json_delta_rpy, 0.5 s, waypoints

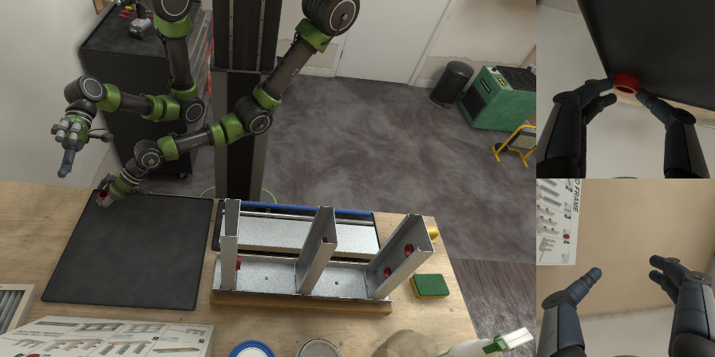R 492 -386 1265, 92 24 31, -37 29 88, 66, tips 0 -43 146, 12 40 147, -12 41 147. L 345 -444 929, -18 -72 -67, 98 -8 -17, 26, tips 0 22 145, 12 -24 146, -12 -19 145. Base. Camera 984 -19 1801, -64 10 -76, 4 99 10

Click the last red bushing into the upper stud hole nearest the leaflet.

{"right": {"position": {"x": 0.2, "y": -0.1, "z": 0.0}, "grip": 0.53, "thumb": {"thumb_x": 0.0, "thumb_y": 0.3, "thumb_z": 0.0}, "index": {"index_x": 0.0, "index_y": 0.3, "index_z": 0.0}, "middle": {"middle_x": 0.0, "middle_y": 0.3, "middle_z": 0.0}}, "left": {"position": {"x": -0.3, "y": -0.7, "z": 29.8}, "grip": 0.04, "thumb": {"thumb_x": 0.0, "thumb_y": -5.9, "thumb_z": -0.5}, "index": {"index_x": 0.0, "index_y": 9.2, "index_z": -2.0}, "middle": {"middle_x": 0.0, "middle_y": 3.8, "middle_z": -0.5}}}
